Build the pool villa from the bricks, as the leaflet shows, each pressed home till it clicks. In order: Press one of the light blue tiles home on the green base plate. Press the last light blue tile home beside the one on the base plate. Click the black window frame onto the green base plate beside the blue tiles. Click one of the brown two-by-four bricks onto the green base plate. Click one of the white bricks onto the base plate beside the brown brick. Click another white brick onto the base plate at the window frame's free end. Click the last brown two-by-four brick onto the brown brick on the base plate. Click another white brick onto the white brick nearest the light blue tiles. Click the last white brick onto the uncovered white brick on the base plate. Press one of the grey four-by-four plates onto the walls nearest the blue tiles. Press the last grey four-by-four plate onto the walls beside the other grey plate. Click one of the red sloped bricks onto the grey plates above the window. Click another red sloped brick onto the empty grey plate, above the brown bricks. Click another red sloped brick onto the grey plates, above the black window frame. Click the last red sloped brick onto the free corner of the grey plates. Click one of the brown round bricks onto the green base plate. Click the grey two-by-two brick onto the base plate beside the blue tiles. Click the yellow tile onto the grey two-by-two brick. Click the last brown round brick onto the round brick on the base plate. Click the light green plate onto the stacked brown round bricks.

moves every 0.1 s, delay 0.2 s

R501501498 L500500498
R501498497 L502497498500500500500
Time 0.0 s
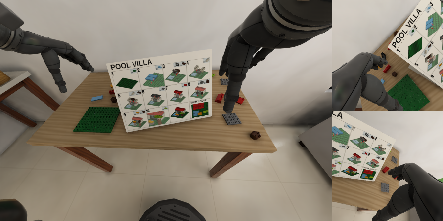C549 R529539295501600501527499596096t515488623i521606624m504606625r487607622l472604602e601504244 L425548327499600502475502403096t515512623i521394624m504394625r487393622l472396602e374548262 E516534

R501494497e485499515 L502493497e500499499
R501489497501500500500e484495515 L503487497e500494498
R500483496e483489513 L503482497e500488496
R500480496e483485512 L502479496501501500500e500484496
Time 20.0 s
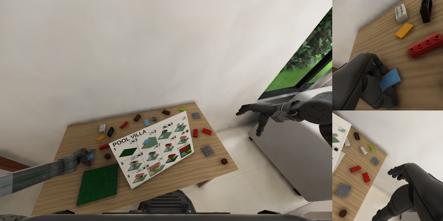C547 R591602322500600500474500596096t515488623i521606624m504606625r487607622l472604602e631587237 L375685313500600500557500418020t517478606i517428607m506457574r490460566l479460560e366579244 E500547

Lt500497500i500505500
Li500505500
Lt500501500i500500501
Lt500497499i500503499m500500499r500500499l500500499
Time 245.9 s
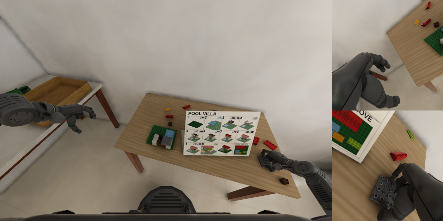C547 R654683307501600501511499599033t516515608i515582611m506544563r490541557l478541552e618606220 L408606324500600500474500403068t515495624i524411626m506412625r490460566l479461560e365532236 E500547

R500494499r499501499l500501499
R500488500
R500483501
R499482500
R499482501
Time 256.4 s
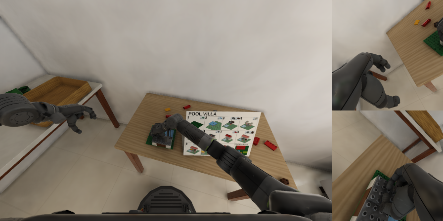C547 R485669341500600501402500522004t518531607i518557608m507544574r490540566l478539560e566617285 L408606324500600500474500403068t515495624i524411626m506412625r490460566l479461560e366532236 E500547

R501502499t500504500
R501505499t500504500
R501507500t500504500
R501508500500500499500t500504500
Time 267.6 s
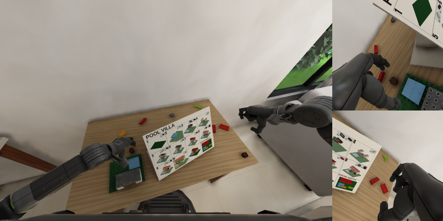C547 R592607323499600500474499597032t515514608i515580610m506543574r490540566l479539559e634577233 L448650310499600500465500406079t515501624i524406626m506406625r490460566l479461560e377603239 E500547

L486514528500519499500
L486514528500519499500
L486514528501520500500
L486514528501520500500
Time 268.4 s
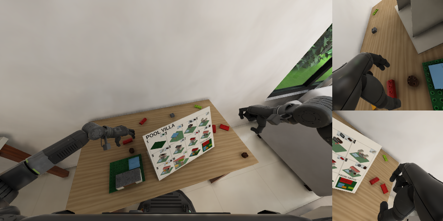C547 R592607323499600500474499597032t515514608i515580610m506543574r490540566l479539559e634577233 L437662333500600499421499439079t515501624i524406626m506406625r490460566l479461560e377597256 E500547

L493514512501510500500
L496512507500506500500
L499507502500503500500
L499502500
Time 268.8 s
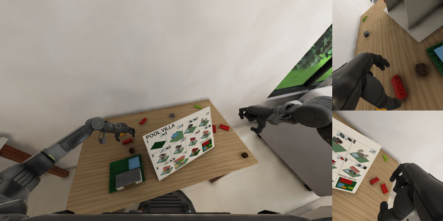C547 R592607323499600500474500597032t515514608i515580610m506543574r490540566l479539559e634577233 L433668341500600500410500457079t515501624i524406626m506406625r490460566l479461560e383601264 E500547

hold
hold
L500500500
hold
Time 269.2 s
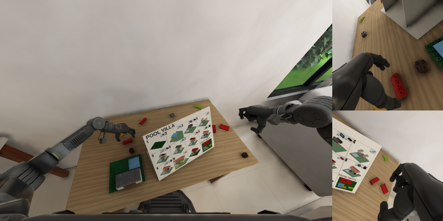C547 R592607323499600500474499597032t515514608i515580610m506543574r490540566l479539559e634577233 L432670342500600500409500459079t515501624i524406626m506406625r490460566l479461560e385602265 E500547

L500505500
L499514499500499500500
L499519499
L499518499
L500514500
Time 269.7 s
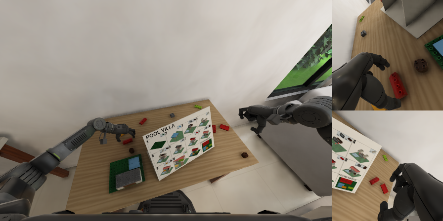C547 R592607323499600500474499597032t515514608i515580610m506543574r490540566l479539559e634577233 L432673342500600500409500459079t515501624i524406626m506406625r490460566l479461560e386603265 E500547

L500510500
L500506500
hold
hold
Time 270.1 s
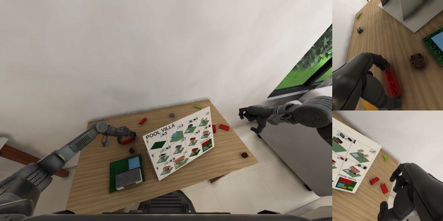C547 R592607323499600500474500597032t515514608i515580610m506543574r490540566l479539559e634577233 L432679342500600500409500458079t515501624i524406626m506406625r490460566l479461560e388606265 E500547

L499499500
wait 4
L500499499
hold
hold
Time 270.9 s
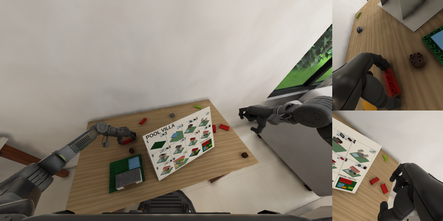C547 R592607323499600500474500597032t515514608i515580610m506543574r490540566l479539559e634577233 L432680342500600500409500458079t515501624i524406626m506406625r490460566l479461560e388606265 E500547

hold
Lt500495500i500503500m500505500
hold
Lt500495500i500503500m500505500
Lt500495500i500503500m500505500
Lt500495500i500503500m500505500
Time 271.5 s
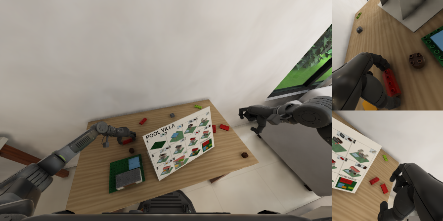C547 R592607323499600500474500597032t515514608i515580610m506543574r490540566l479539559e634577233 L432680341500600500409500458073t515497624i524408626m506410625r490460566l479461560e388606265 E500547

Lt500495500i500504500m500505500
Lt500495500i500504500m500505500
Lt500501500i500504500m500500501
Lt500501500i500504500m500499500
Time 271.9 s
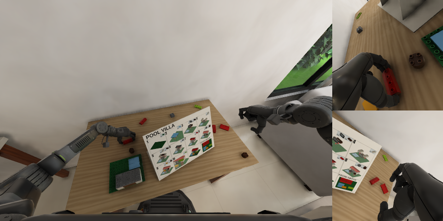C547 R592607323499600500474500597032t515514608i515580610m506543574r490540566l479539559e634577233 L432680341500600500409500458063t515492624i524412626m506415625r490460566l479461560e388606265 E500547

L499499500i500504500
Li500504500
Lt500492500i499502500m500504500l500500499
Lt501483499i499505499m500508499r500500497l500500497
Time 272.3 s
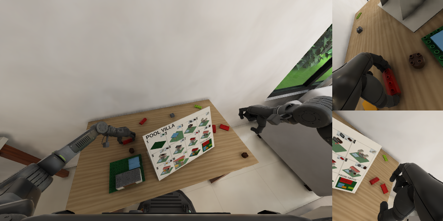C547 R592607323499600500474500597032t515514608i515580610m506543574r490540566l479539559e634577233 L432680341500600500409500458063t515493624i524416626m506415625r490460566l479461560e388606265 E500547

Lt501477498i499508499m500511498
Li499509499r500500497
Lt501478497i499512499m500511498r500500497l501499498
Ll501499498
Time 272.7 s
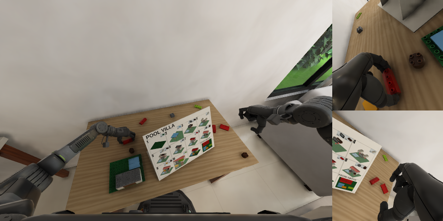C547 R592607323499600500474500597032t515514608i515580610m506543574r490540566l479539559e634577233 L432680341500600500409500458059t515490624i524416625m506416625r490460564l479461557e388606265 E500547

Lr500500497l501499498
Lr500500497l500500498
L500495500
L500488500r500499497l500500498
L501478498
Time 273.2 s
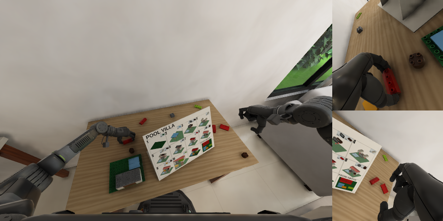C547 R592607323499600500474500597032t515514608i515580610m506543574r490540566l479539559e634577233 L432680341500600500409500458058t515490624i524417625m506417625r490460559l479460554e388606265 E500547

L502469493
L507469481500501500500r500499499l500499498
L514477465500503500500
L520486454500503499500
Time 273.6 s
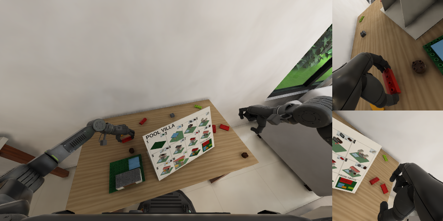C547 R592607323499600500474500597032t515514608i515580610m506543574r490540566l479539559e634577233 L433670340500600500409500458058t515490624i524417625m506417625r490459557l479459552e384603263 E500547

L522491449500503499500r499498499
L523492449500504500500
L523493449500504500500
L522493449499503500500
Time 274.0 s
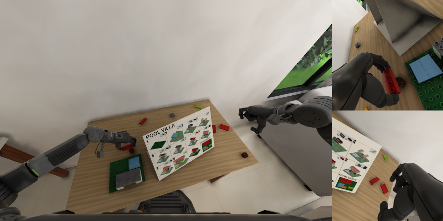C547 R592607323499600500474499597032t515514608i515580610m506543574r490540566l479539559e634577233 L441664320500600501407500463058t515490624i524417625m506417625r490458556l478459551e377597254 E500547

L522494449499503500500
L521495454499504499500
L518498461
L512502472500502500500
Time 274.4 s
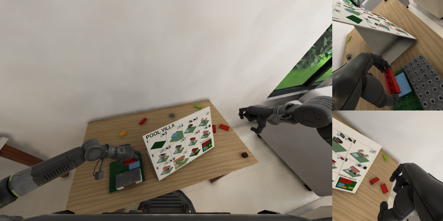C547 R592607323499600500474499597032t515514608i515580610m506543574r490540566l479539559e634577233 L451661299499600501406500467058t515490624i524417625m506417625r490457556l478458551e372593245 E500547

L507507483
L503507493
L501504499
hold
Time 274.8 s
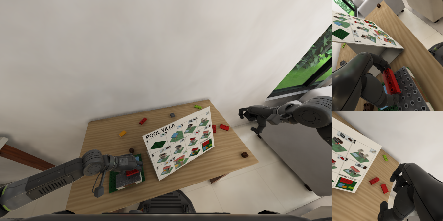C547 R592607323499600500474499597032t515514608i515580610m506543574r490540566l479539559e634577233 L456663289500600501405500470058t515490624i524417625m506417625r490457556l478458551e371593241 E500547

L499500501
hold
L499502501
L499507501
L499509501
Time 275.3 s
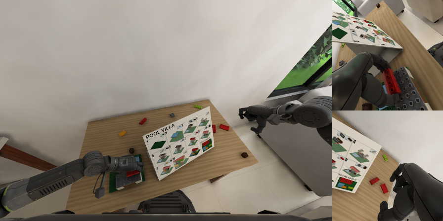C547 R592607323499600500474499597032t515514608i515580610m506543574r490540566l479539559e634577233 L456664288500600501405500470058t515490624i524417625m506417625r490457556l478458551e371593241 E500547

L499507501
L499504501
hold
hold
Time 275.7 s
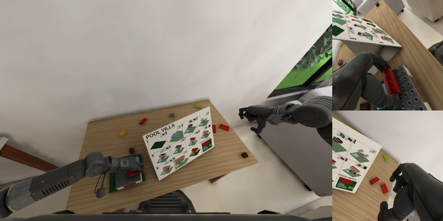C547 R592607323499600500474499597032t515514608i515580610m506543574r490540566l479539559e634577233 L455666289500600501405500470058t515490624i524417625m506417625r490457556l478458551e372594240 E500547

Lt500484499i500508500m499508499
L500501501t500495500i500503500m500503500
L500500501t500501500i500499500m500499500
L499499501t500501500i500499500
L499497501t500501500i500498500m500498500
L499493501t500502500i500497500m500498500
L500486500500499500500t500503500i500496500m500496500
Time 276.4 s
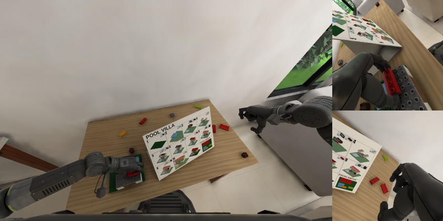C547 R592607323499600500474499597032t515514608i515580610m506543574r490540566l479539559e634578233 L455666289500600501405500470062t515492624i524415625m506415625r490457556l478458551e372594241 E500547

L499481501500497500500t500503500m500497500
L499485502499491499500i500499500r500501502l500501501
L499493503499486499500t500501500r500502506l501502505
L498498504500483500500t500499500r500501505l500502504
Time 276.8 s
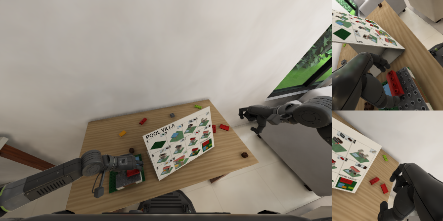C547 R592607323499600500474499597032t515514608i515580610m506543574r490540566l479539559e634578233 L455660289500600501406500467068t515495624i524412625m506412625r490457556l478458551e371592241 E500547

L498499503500484500500t500499500r500503505
L499500502500489500500r500502504l501502503
Ll501501503
hold
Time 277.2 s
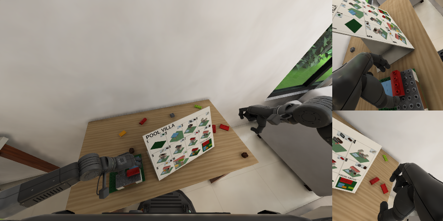C547 R592607323499600500474499597032t515514608i515580610m506543574r490540566l479539559e634577233 L455659290500600500416500446068t515495624i524412625m506412625r490460562l478461555e371592237 E500547

Lr500499501
Lr500499501l500500501
Lr500499501
Ll500499501
L500500501
Ll501499501
hold
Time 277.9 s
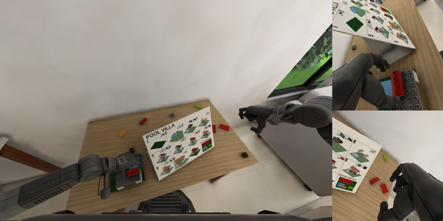C547 R592607323499600500474499597032t515514608i515580610m506543574r490540566l479539559e634577233 L455660290500600500417500445068t515495624i524412625m506412625r490460566l478462559e371593236 E500547

hold
Lt500503500i500497500m500497500
hold
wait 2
L499500500500502500500
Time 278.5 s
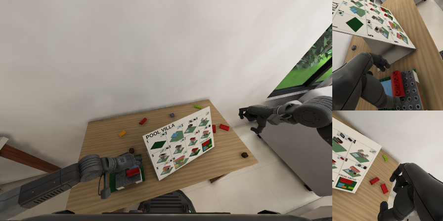C547 R592607323499600500474499597032t515514608i515580610m506543574r490540566l479539559e634577233 L455660290500600500417500445073t515497624i524409625m506409625r490460566l479461559e371593236 E500547

L500500500500505500500
L500500500500509500500
L501500500500513500500
L501502500500515500500
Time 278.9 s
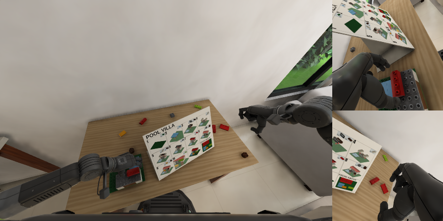C547 R592607323499600500474499597032t515514608i515580610m506543574r490540566l479539559e634577233 L455660290500600500414500449074t515498624i524409625m506409625r490460566l479461559e371593237 E500547

L501504499499514500500
L500508499499510500500
L500512500500505500500
L500512500
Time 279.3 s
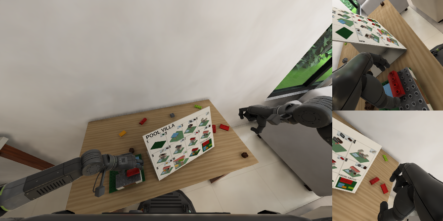C547 R592607323499600500474499597032t515514608i515580610m506543574r490540566l479539559e634577233 L455661289500600500406500467074t515498624i524409625m506409625r490460566l479461559e371592241 E500547

L500509500
L499506500
L499504501
hold
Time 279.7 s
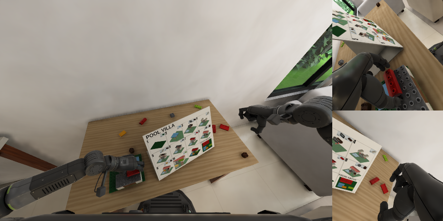C547 R592607323499600500474499597032t515514608i515580610m506543574r490540566l479539559e634578233 L456666289500600500405500469074t515498624i524409625m506409625r490460566l479461559e372594241 E500547

L500500501
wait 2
Lt500495500i500505500m500505500
hold
Lt500495500i500505500m500505500
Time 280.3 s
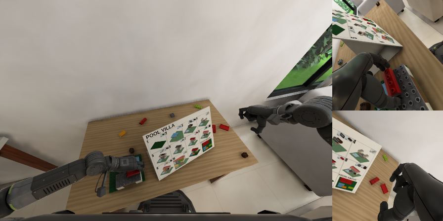C547 R592607323499600500474499597032t515514608i515580610m506543574r490540566l479539559e634577233 L455666289500600500405500469073t515498624i524409625m506409625r490460566l479461559e372594241 E500547

Lt500495500i500505500m500505500
Lt500495500i500505500m500505500
Lt499500500i500505500m500505500
Lt500496500i499502500m500501500
